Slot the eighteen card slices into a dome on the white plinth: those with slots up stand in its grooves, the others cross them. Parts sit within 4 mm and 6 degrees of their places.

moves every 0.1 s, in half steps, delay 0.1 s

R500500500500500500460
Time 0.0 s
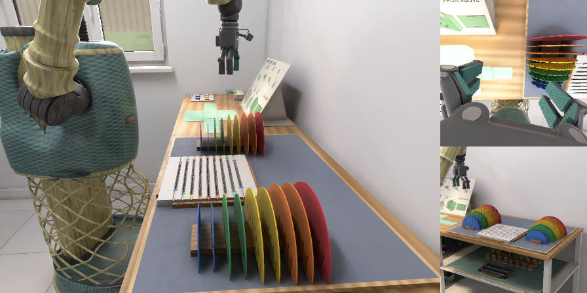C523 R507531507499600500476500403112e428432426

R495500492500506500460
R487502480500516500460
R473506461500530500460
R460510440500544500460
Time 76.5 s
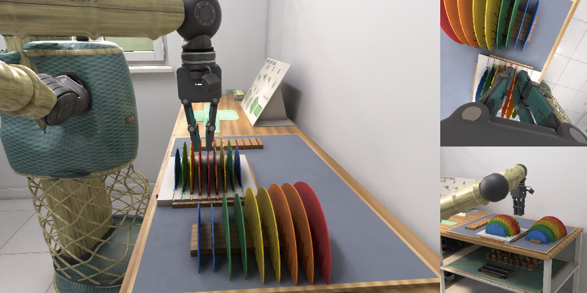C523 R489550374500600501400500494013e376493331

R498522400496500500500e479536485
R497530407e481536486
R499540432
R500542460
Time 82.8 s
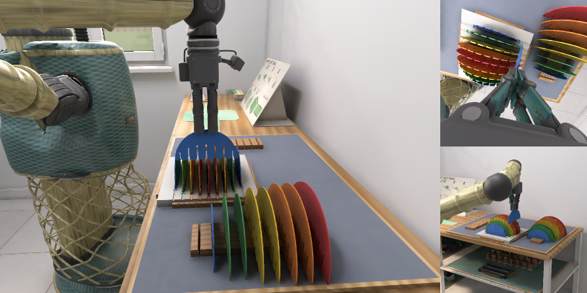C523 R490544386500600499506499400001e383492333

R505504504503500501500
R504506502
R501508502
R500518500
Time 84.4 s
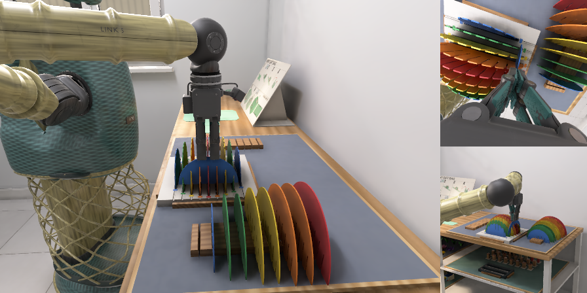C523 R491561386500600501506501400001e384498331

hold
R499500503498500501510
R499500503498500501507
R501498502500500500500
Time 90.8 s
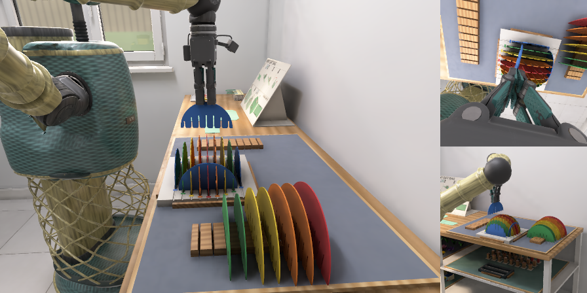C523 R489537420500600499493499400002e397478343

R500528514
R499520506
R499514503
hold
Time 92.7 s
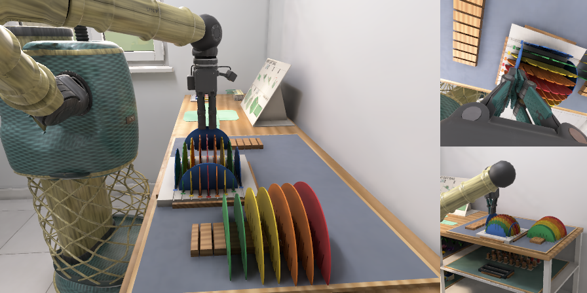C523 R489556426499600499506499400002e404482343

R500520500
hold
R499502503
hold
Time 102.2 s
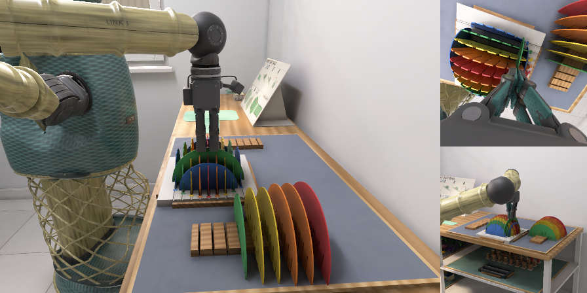C523 R491557391499600500506500400002e386496332

hold
hold
R498500501500500500510
R498500501500500500507
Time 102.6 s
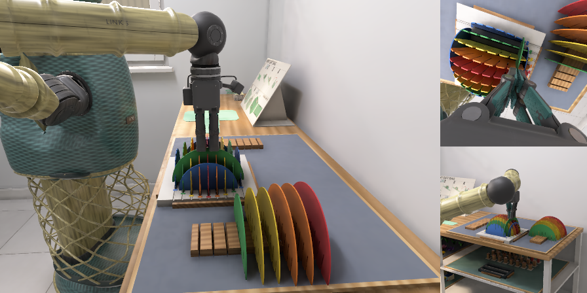C523 R491557391499600500506500400002e386496332

hold
R501500502
hold
hold
R502480496500506500500
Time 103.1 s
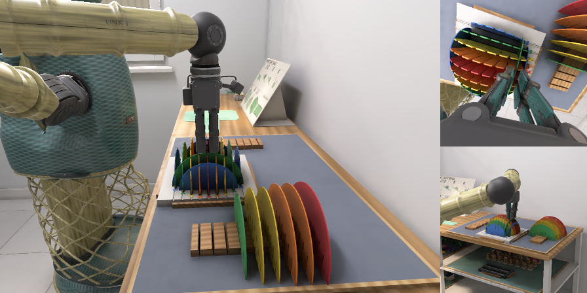C523 R491557391499600501506501400013e386496332

R506462487500516500500
R513464468498534501500e493494500
R520478449498554501500
R525492439500564500500
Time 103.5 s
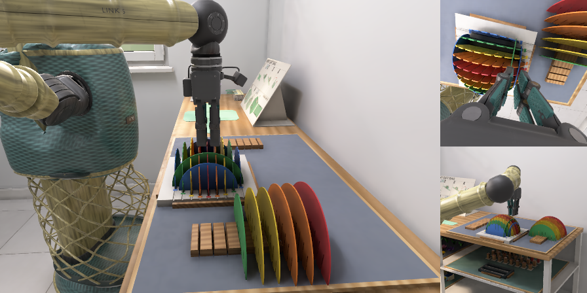C523 R492552388499600500493500400013e385495332

R522496438499564498500
R522498441499564498500e497502499
R523500440497564499500e502502499
R523506440498564501500e503500501
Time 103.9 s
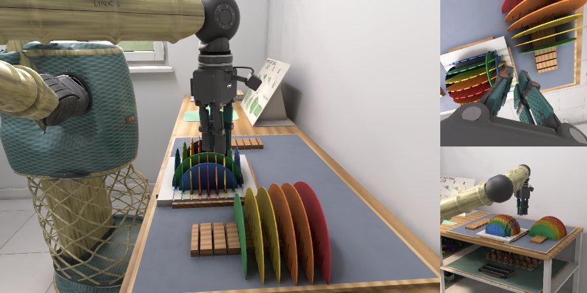C523 R497551374500600501447500415013e384494332

R523506440500564500500e504496502
R525506442499564498500e504496502
R525510442497562499500e508498502
R523516443497560499500
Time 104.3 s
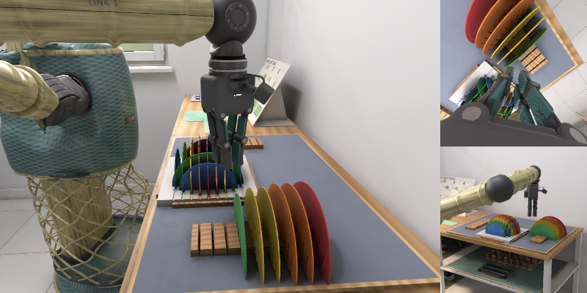C523 R502552361499600501414500450013e386494332

R521520447499556498500
R514526463499542498500
R510532475497528499500
R505526490498514501500
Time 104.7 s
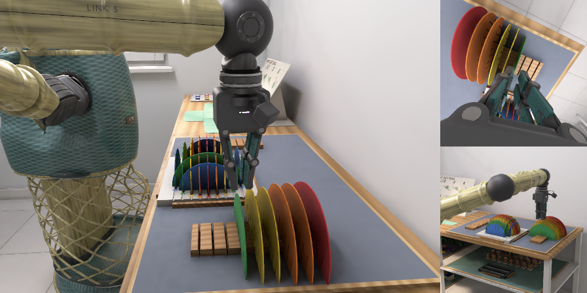C523 R507557350500600500401500488013e388494333

R502514499500504500500
R499504503
R498500501
hold
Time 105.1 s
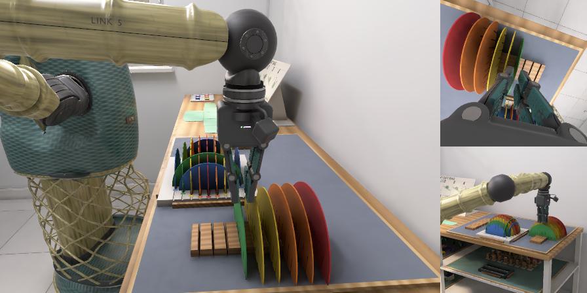C523 R507561348500600500400499494013e389495333

hold
hold
R498510501e500510496
R498522501e498514494
R499522498
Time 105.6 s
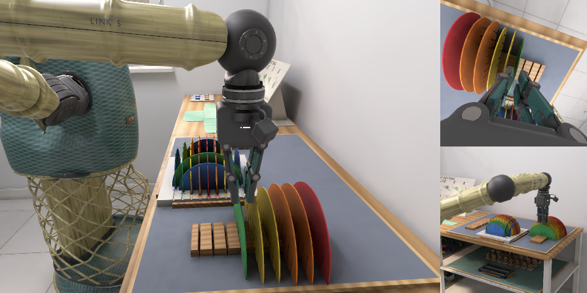C523 R507561348500600500400500494013e388495332

R500514500
R499506503
R499502503
hold
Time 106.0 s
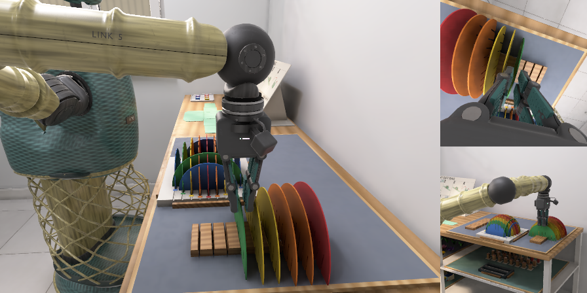C523 R507565348500600500400500494013e388497332

R501500502500500500487
hold
hold
hold
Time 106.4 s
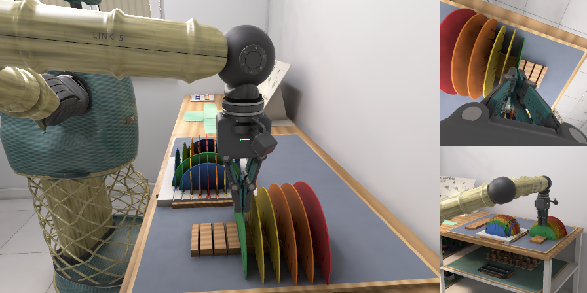C523 R507565348500600500400500494001e388497332

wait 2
R498472501
R499440503
R497410514500494500500e495474510
R493396530500484500500e495474510
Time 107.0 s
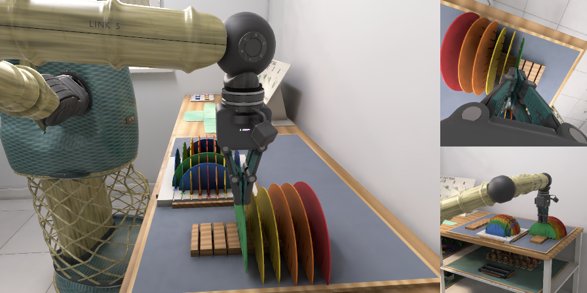C523 R507559348500600500400500494002e388494333

R486404556498466501500
R481418581498450501500
R477438598500442500500
R476454603501440502500e501484509
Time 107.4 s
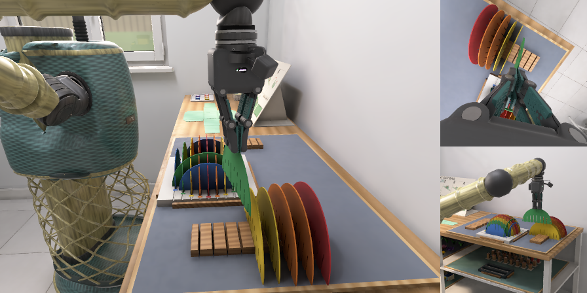C523 R504540359500600499404500471002e386488335

R476470600501440502500e507488507
R478478599501438502500e510488508
R475482602501438502500e513486509
R474486604501438502500e515486509
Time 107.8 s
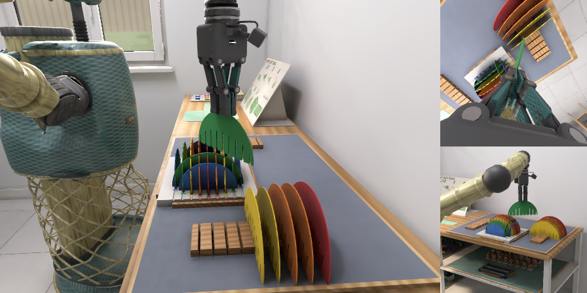C523 R499532380500600499427499432002e387484337

R476494600503440501500e518488510
R476500600503438501500e522488512
R475502602501438502500e526486514
R476504600501440502500e531486516
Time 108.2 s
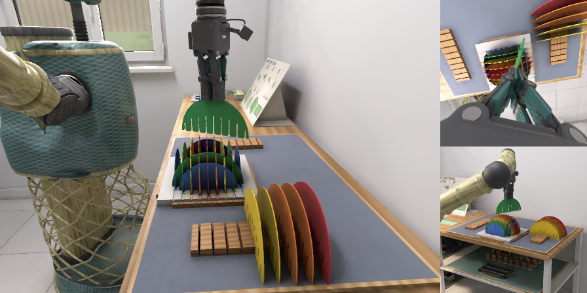C523 R494530399500600499460499409002e391481340

R482510583501448502500e529492512
R487514561503460501500
R492522536503478501500
R496524517
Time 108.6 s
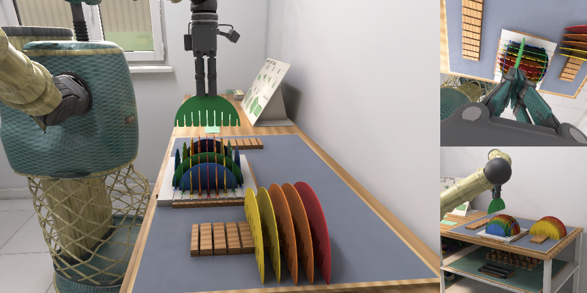C523 R489531419500600499503499400002e397479343

R499520506
R501512502
R500506500
R500504500
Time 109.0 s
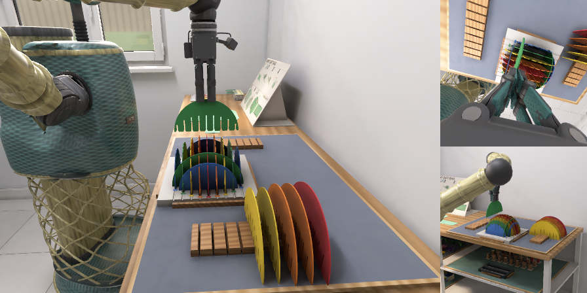C523 R489536421500600500506500400002e398479343

hold
hold
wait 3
R501504502
R502512503
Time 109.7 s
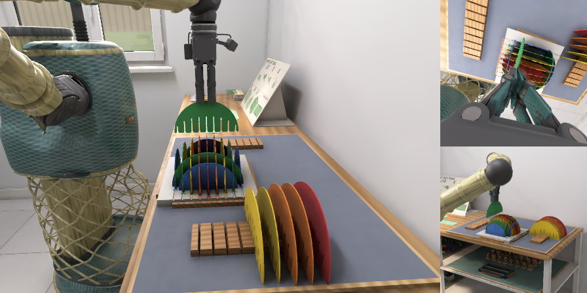C523 R489536421500600500506500400002e398480342

R502522503
R501530502
R500536500e507518493
R499540498500498500500e506520491
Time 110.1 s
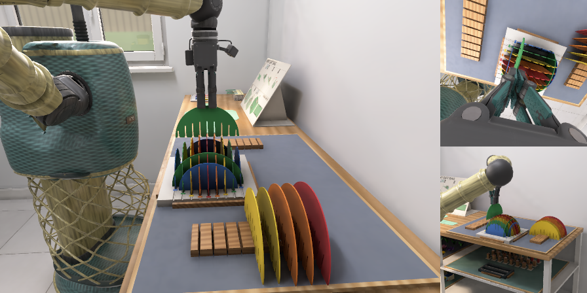C523 R489541422500600500506500400002e399480342

R500542500e507516493
R500544500e507516493
R500544500e508516495
R500542500e507514496
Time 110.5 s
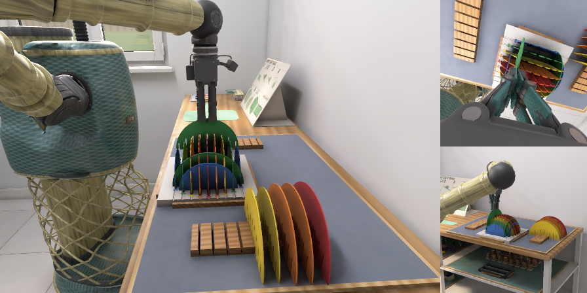C523 R489550421499600500507500400002e401484341

R498532501e505510497
R501520502e503506498
Re502502499
R500500500
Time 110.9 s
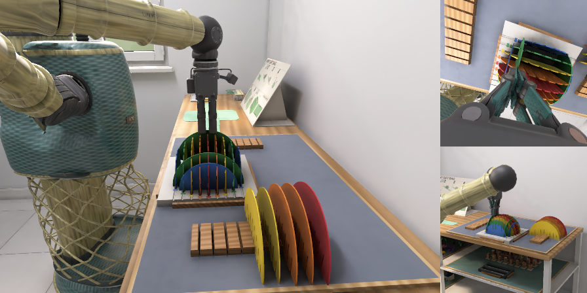C523 R489557421499600500507500400002e402487340

hold
hold
R499500503500500500510
R501500502500500500507
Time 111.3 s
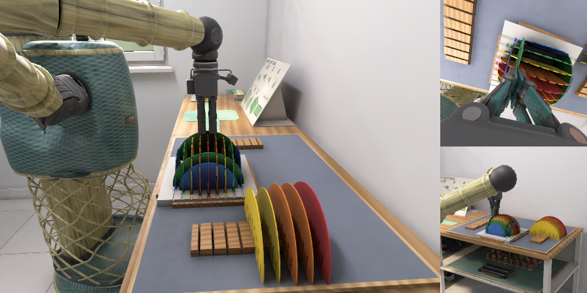C523 R489557421500600500507500400002e402487340

hold
hold
hold
hold
R502480492500506500500
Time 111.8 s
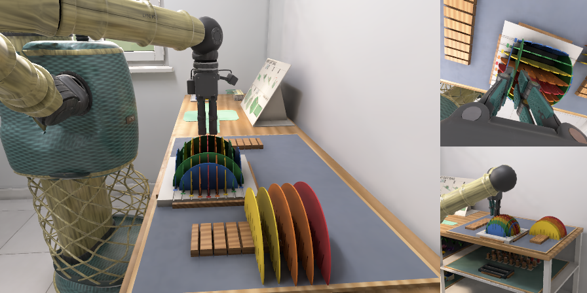C523 R489557421500600500507500400013e402487340

R507462477500516500500
R518464446500536500500e474500493
R529480415498554501500e473512487
R534492398498562501500e471514485
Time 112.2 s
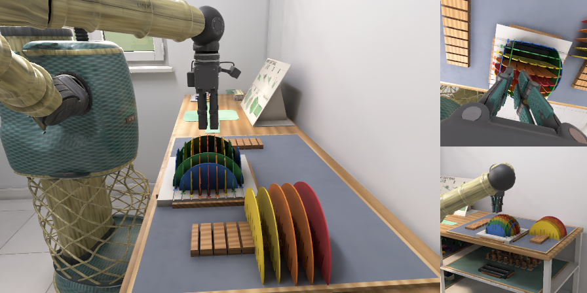C523 R491552415500600500493500400013e398486339

R535496395499564498500e473512487
R534500398499566498500e479512490
R535502399497566499500e485510491
R534504398497564499500e491508494
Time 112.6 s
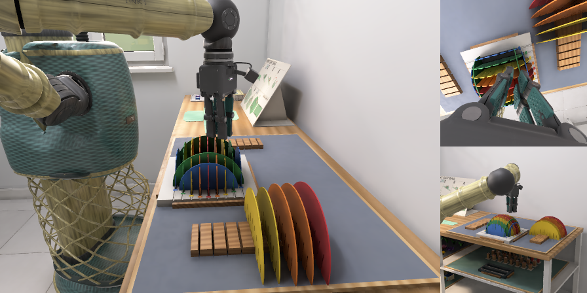C523 R498550396500600500453500412013e393489336

R534504398499564498500e492506495
R534504398499564498500e498506497
R535506399497564499500e504504500
R533510403497562499500e510504501
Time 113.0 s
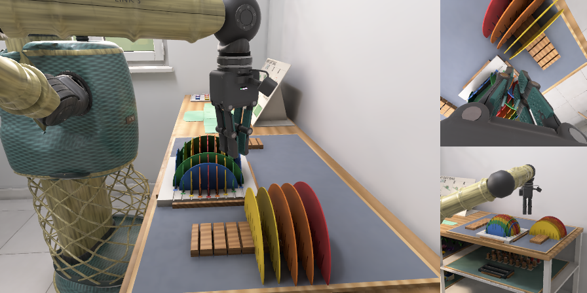C523 R506551370500600501414500449013e391491335

R531514411497558499500e513504501
R524520430497544499500
R518524453497530499500
R509520480499514498500
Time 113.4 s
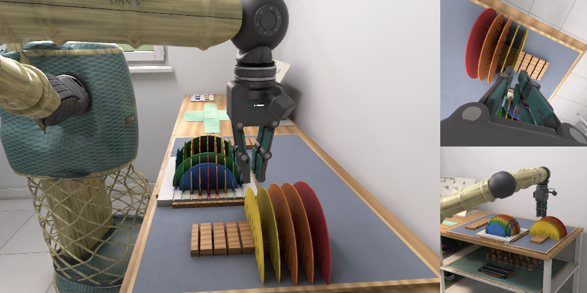C523 R512555351499600500401499488013e394492335

R502512496499504498500
R499506503
hold
hold
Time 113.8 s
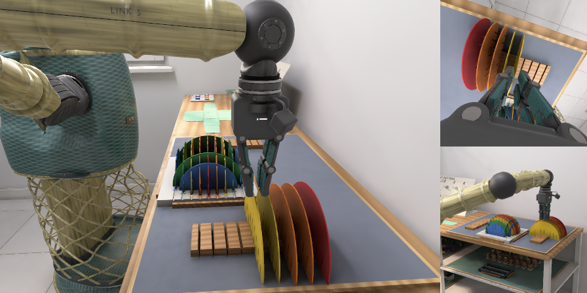C523 R513558349500600500400500495013e394493335

hold
R500512500
R499522498
R499522498
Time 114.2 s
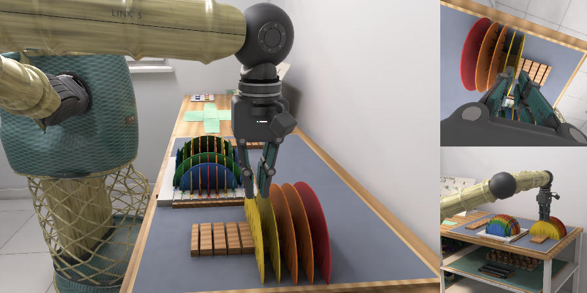C523 R513560348500600500400500494013e394493335

R500514500
R501506502
R499502503
R499500503500500500487
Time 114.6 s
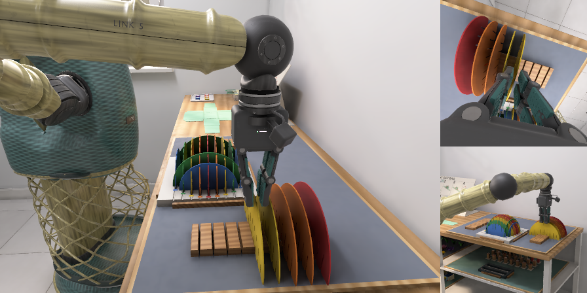C523 R514563348500600500400500494013e394494334

hold
hold
hold
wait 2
R501472502e498496501
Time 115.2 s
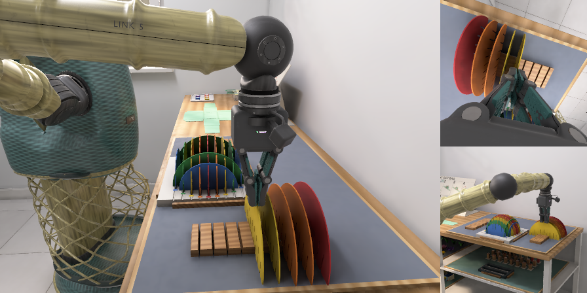C523 R513563348500600500400500494002e394494334

R499442503e496486505
R496410509500494500500e495474510
R491390520500484500500e492466514
R481392538498466501500e489468512
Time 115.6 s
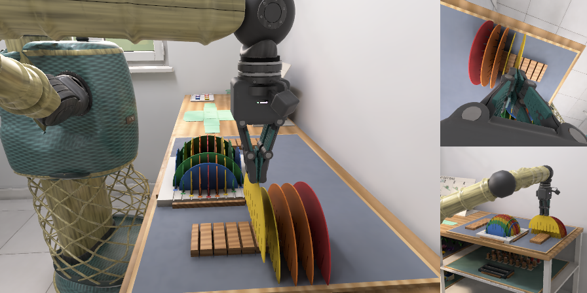C523 R513549349500600500400500491002e393491335

R473410555498450501500e487476509
R472432563500442500500e486484504
R471450566501440502500e488490503
R469464567501438502500e488494500
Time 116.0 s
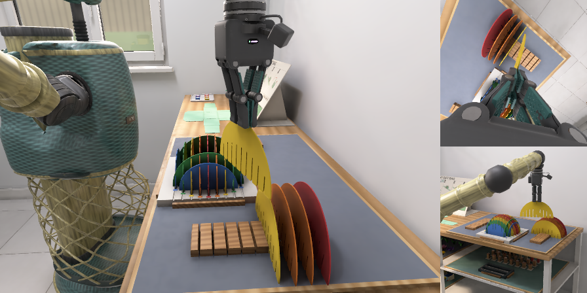C523 R508530361501600499411500455002e390486337

R469474567501438502500e490498499
R468482565501440502500e492500498
R471488566501440502500e494502499
R471492566501438502500e496504498
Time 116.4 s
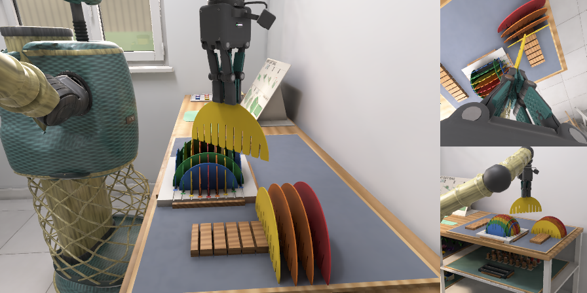C523 R501525375500600499440500420002e388485337

R471498566501438502500e498504497
R468502565501440502500e498504497
R470506564501442502500e501504497
R477508553500450500500e503506498
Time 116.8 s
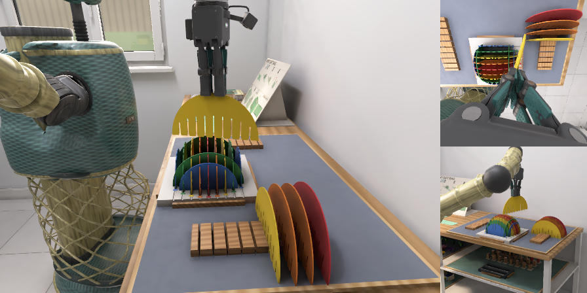C523 R494525389500600499482499402002e387485337

R484512539500462500500
R491520523501478502500
R495524510
R498518504
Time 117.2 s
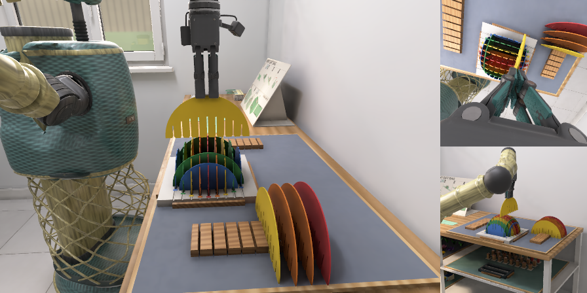C523 R491528396500600499506499400002e388486336

R499512503
R501506502
hold
R500500500
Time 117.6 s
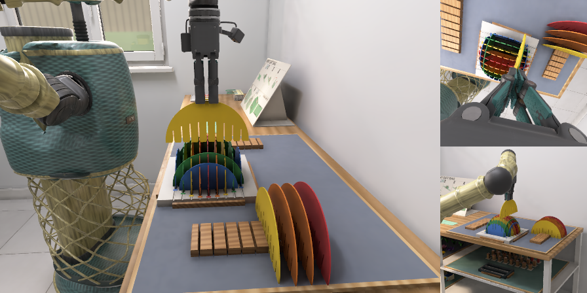C523 R491531396500600500506500400002e388487336

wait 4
R499502503
R500504504501498502500
R500506504
R501510502500500500500
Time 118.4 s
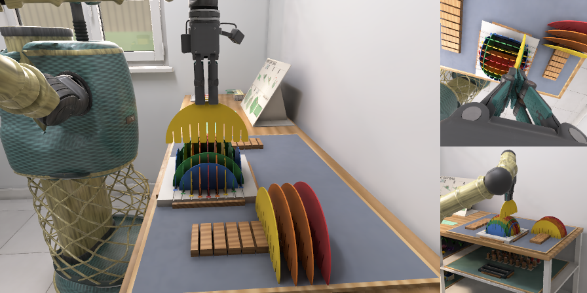C523 R491531397499600500506500400002e388487336

R500518500
R500528500
R502540499
R502550499e502524489
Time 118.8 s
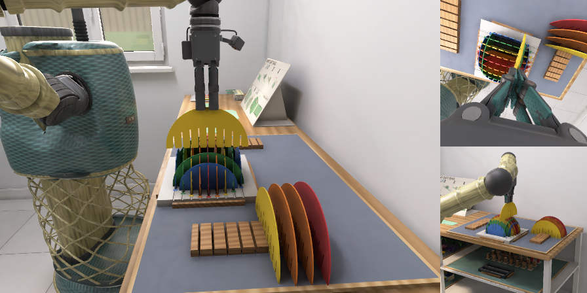C523 R491535396499600500506500400002e388488335

R499554498e502526489
R500554500e502522492
R501552502e503518493
R499550503e503518493
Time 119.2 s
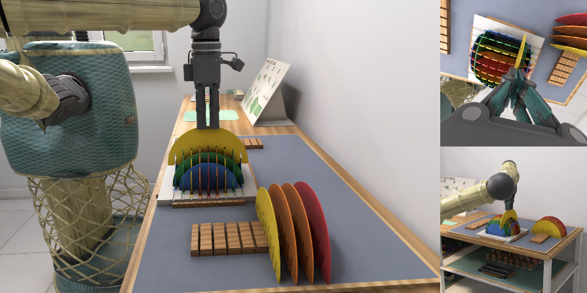C523 R491547396499600500506500400002e389493333

R500538500
R500522500
hold
hold
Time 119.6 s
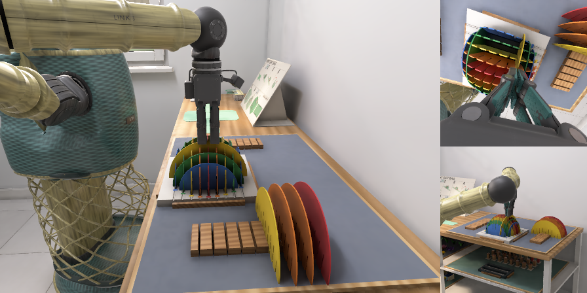C523 R491555396499600500506500400002e389496332

hold
R500500500500500500510
R501500502500500500507
hold
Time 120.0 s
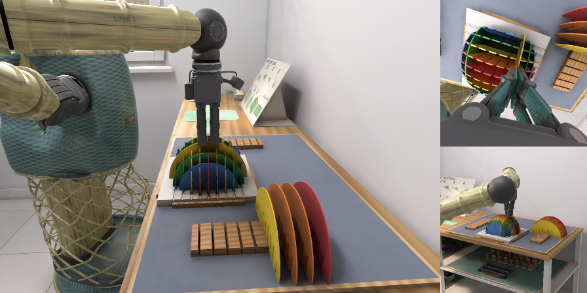C523 R491556396499600500506500400008e389496332

hold
R498500501
hold
hold
hold
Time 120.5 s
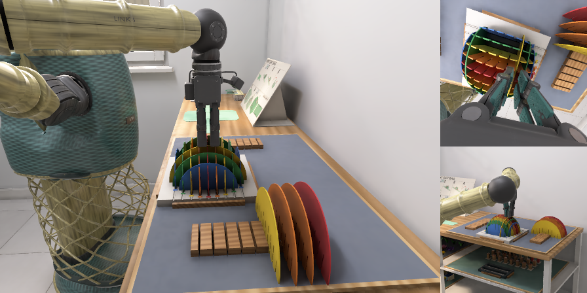C523 R491556396499600500506500400013e389496332

R504480495500506500500
R509462485500516500500
R522464464500534500500
R534478445500554500500e504494502
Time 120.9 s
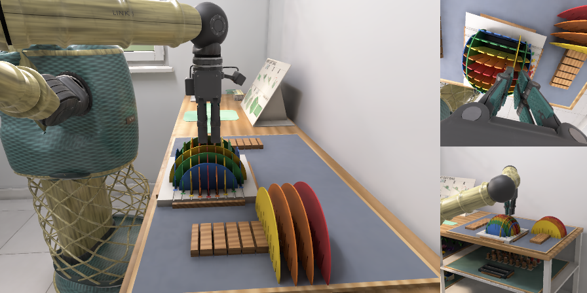C523 R492552394499600500501500400013e389495333

R541492434498564501500e506498501
R542498433497564499500e507496503
R542498435499564498500e508494505
R540498436499564498500e510492505
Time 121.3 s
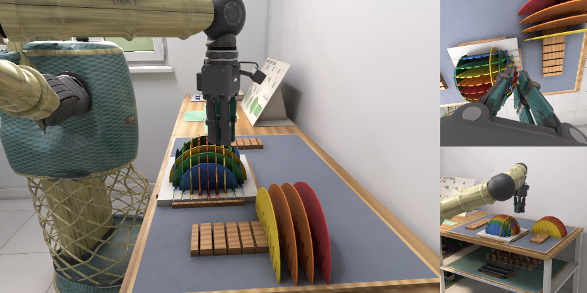C523 R500549381499600500458500409013e390493334

R541504434497564499500e513494506
R541506434497564499500e519494507
R540508436499564498500e519494507
R540508436499564498500e521494508
